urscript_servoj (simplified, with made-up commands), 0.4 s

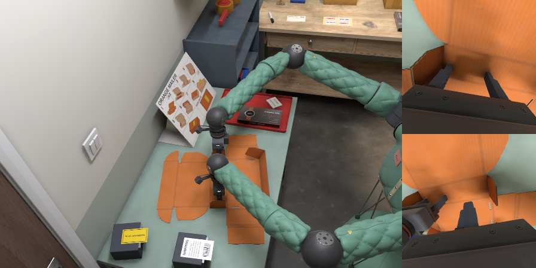R joints 111 30 -108 83 -67 79 -131, 891 -100 102, 0 14 -99, -1 -99 -14, 0. L joints 103 24 -105 82 -77 82 -126, 893 46 15, 1 0 -100, -1 -100 0, 75. Torso joints 451. Base. Camera 817 922 1320, 10 -69 -72, -99 -4 -10
right: servoj([1.9347, 0.5273, -1.8785, 1.4484, -1.1616, 1.3834, -2.2793])
right: rq_move(255)
left: servoj([1.8038, 0.4236, -1.8335, 1.4263, -1.3479, 1.4319, -2.1904])
left: rq_move(82)
set_torso([0.451])
set_base([0.000, 0.000, 0.0000])

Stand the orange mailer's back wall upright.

right: servoj([1.8858, 0.4150, -1.9069, 1.1448, -0.9683, 1.7364, -2.4468])
right: rq_move(176)
left: servoj([1.8581, 0.4870, -1.8351, 1.5757, -1.3935, 1.4044, -2.1016])
left: rq_move(139)
set_torso([0.450])
set_base([0.000, 0.000, 0.0009])
